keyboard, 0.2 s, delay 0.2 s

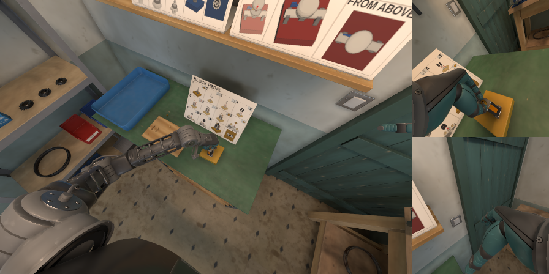R 415 234 133, 0 82 57, 100 0 -1, 96, tips 15 -12 123, 21 106 124, 4 106 125, -13 107 122. L 26 703 277, 0 100 1, -93 0 -37, 4, tips 15 -32 124, 16 -60 125, 6 -43 74, -10 -40 66. Base. Head 31 64. Camera 846, 0 90 44, 100 0 0

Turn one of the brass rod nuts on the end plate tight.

L> r1 e9 x4 thumb 1 -6 -1 index 1 5 -1 middle 0 0 -3 ring 0 0 -2
